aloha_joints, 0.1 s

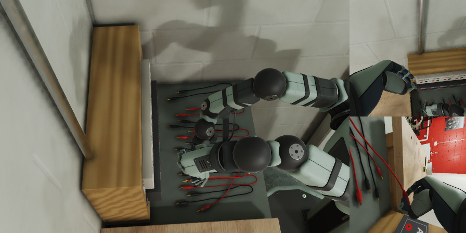R joints 121 -4 -9 87 -56 -9 -98, 561 -58 149, 51 18 -84, -33 94 1, 2, tips 16 28 90, 15 47 92, 6 38 53, -9 36 46. L joints 154 -1 33 49 30 -63 29, 586 27 587, 4 -61 -79, -92 -33 21, 9, tips 13 -29 105, 18 -50 105, 3 -50 105, -10 -51 102. Torso joints 751. Base. Camera 639 380 1363, -2 -50 -87, -100 6 -1
[2.682, -0.017, 0.581, 0.857, 0.521, -1.091, 0.510, 0.11, 0.013, -0.029, 0.105, 0.018, -0.050, 0.105, 0.003, -0.050, 0.105, -0.010, -0.051, 0.102, 2.114, -0.062, -0.157, 1.514, -0.980, -0.159, -1.713, 0.03, 0.016, 0.028, 0.090, 0.015, 0.047, 0.092, 0.006, 0.038, 0.053, -0.009, 0.036, 0.046, 0.751, 0.000, 0.000, 0.000]

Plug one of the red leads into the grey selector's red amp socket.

[2.686, -0.015, 0.582, 0.862, 0.522, -1.089, 0.510, 0.11, 0.013, -0.028, 0.105, 0.018, -0.051, 0.106, 0.004, -0.050, 0.105, -0.010, -0.051, 0.102, 2.088, -0.083, -0.118, 1.450, -0.891, -0.084, -1.619, 0.00, 0.017, 0.035, 0.087, 0.016, 0.042, 0.089, 0.005, 0.038, 0.053, -0.009, 0.036, 0.046, 0.751, 0.000, 0.000, 0.000]
